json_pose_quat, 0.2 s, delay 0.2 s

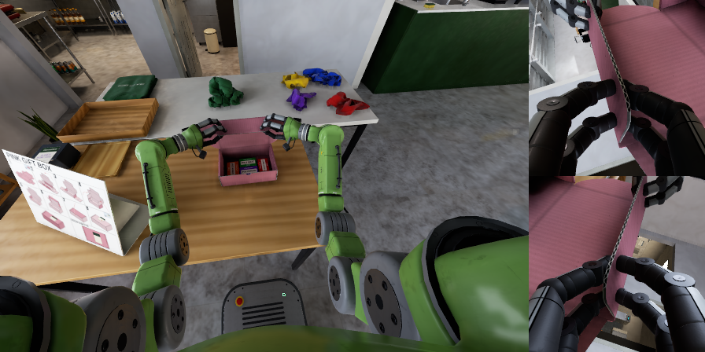R 686 -84 1027, 55 82 -15, -16 28 94, 0, tips 18 -7 146, 18 6 145, -18 4 145, -18 -9 147. L 686 91 1026, 56 -82 -15, 16 29 -95, 0, tips 18 6 147, 18 -7 145, -18 -6 145, -18 7 146. Base. Camera 107 -9 1475, 59 -7 -80, -12 -99 0
{"right": {"position": [0.686, -0.084, 1.027], "rotation": [0.279, 0.110, 0.751, 0.588], "gripper": 0.000, "thumb": [0.018, -0.007, 0.146], "index": [0.018, 0.006, 0.145], "middle": [-0.018, 0.004, 0.145], "ring": [-0.018, -0.009, 0.147]}, "left": {"position": [0.686, 0.091, 1.026], "rotation": [0.283, -0.115, 0.750, -0.587], "gripper": 0.000, "thumb": [0.018, 0.006, 0.147], "index": [0.018, -0.007, 0.145], "middle": [-0.018, -0.006, 0.145], "ring": [-0.018, 0.007, 0.146]}, "base": [0.000, 0.000, 0.000]}

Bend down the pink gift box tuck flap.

{"right": {"position": [0.692, -0.084, 1.008], "rotation": [0.402, 0.031, 0.719, 0.565], "thumb": [0.018, 0.014, 0.134], "index": [0.018, -0.023, 0.128], "middle": [-0.018, -0.022, 0.129], "ring": [-0.018, 0.023, 0.126]}, "left": {"position": [0.692, 0.092, 1.011], "rotation": [0.404, -0.036, 0.720, -0.563], "thumb": [0.018, -0.016, 0.134], "index": [0.019, 0.024, 0.127], "middle": [-0.017, 0.021, 0.129], "ring": [-0.017, -0.023, 0.127]}}
